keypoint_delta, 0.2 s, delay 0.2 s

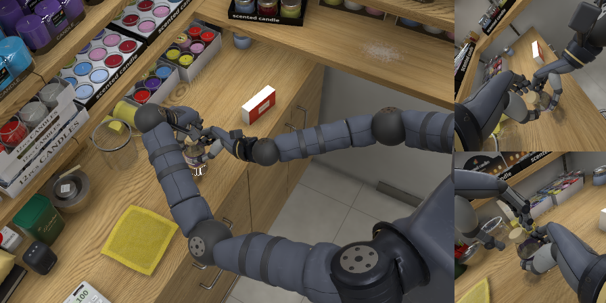R -172 1121 783, -87 47 -18, -20 0 98, 47, tips 15 17 124, 21 78 125, 4 80 126, -13 78 121, -27 86 109. L -175 1058 780, 0 100 -1, -46 -1 -89, 48, tips 15 -15 124, 21 -78 126, 4 -78 125, -12 -78 122, -27 -80 109. Camera 1211, -6 82 57, 100 7 0

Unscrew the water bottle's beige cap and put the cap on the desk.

R500501500497499515502500486t500526494i500486498m500492498r500496499 L500499500485502521518500483t500500500i500500500m500500500r500500500l499501500
